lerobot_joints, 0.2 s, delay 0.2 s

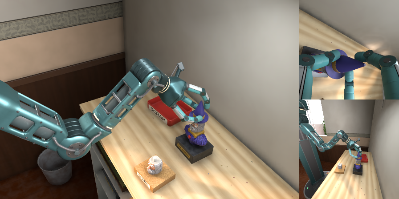R joints -19 31 101 14 -88 80, 657 166 186, 80 -17 -57, 10 -91 41, 34, tips 0 -28 152, 18 10 150, -23 13 152. Torso joints 641. Camera 408 -479 752, 10 78 -62, 99 -12 1
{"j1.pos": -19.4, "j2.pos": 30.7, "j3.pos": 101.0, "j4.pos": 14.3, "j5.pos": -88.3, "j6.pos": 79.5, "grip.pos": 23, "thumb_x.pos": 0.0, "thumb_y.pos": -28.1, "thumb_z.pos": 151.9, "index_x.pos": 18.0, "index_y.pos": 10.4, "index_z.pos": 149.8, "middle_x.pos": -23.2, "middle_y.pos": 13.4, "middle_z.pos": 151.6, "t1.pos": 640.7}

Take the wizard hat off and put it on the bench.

{"j1.pos": -20.8, "j2.pos": 31.0, "j3.pos": 106.2, "j4.pos": 14.1, "j5.pos": -93.5, "j6.pos": 81.0, "grip.pos": 13, "thumb_x.pos": 0.0, "thumb_y.pos": -23.5, "thumb_z.pos": 150.5, "index_x.pos": 17.4, "index_y.pos": 10.6, "index_z.pos": 149.6, "middle_x.pos": -17.6, "middle_y.pos": 9.8, "middle_z.pos": 149.6, "t1.pos": 640.6}
